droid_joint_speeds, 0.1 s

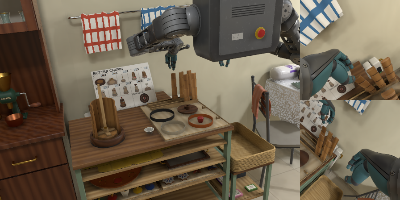R joints -1 44 -12 127 30 -73 24, 459 -260 272, 0 0 -100, 98 18 0, 24, tips 15 28 124, 24 66 125, 6 66 126, -10 41 66. L joints 66 22 -85 83 29 -66 72, 636 31 258, 7 0 -100, -100 1 -7, 23, tips 15 -28 124, 24 -66 125, 6 -66 125, -10 -40 66. Torso joints 568. Base. Camera -975 679 749, 89 -26 -38, -31 -95 -8

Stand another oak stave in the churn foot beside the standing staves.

[-0.01, 0.01, 0.01, 0.01, 0.00, 0.00, 0.00, 0.75, 0.000, 0.000, 0.000, 0.000, 0.000, 0.000, 0.000, 0.000, 0.000, 0.000, 0.000, 0.000, -0.17, -0.14, -0.05, -0.18, -0.23, -0.02, 0.25, 0.76, 0.000, 0.000, 0.000, 0.000, 0.000, 0.000, 0.000, 0.000, 0.000, 0.000, 0.000, 0.000, -0.001, 0.000, 0.000, 0.00]
